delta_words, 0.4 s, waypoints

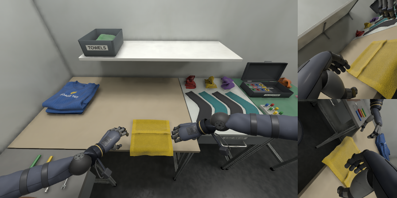R 174 558 294, -1 95 31, -99 4 -14, 48, tips 15 15 124, 21 78 125, 4 79 125, -13 79 122, -28 81 109. L -137 575 298, 27 86 43, -46 51 -73, 48, tips 15 -15 124, 21 -78 126, 4 -78 125, -13 -79 122, -27 -81 109. Base. Head 0 43. Camera 664, 0 68 73, 100 0 0

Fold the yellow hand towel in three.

R left 7 down 5 near 11 tipaway 5 cw 23 tipleft 10 open 1t500500500i500500500m500500500r500500500l500500500 L right 14 down 7 near 24 tipnear 1 ccw 11 tipleft 1t500500500i500500500r500500500l500500500 B500500500 E501500
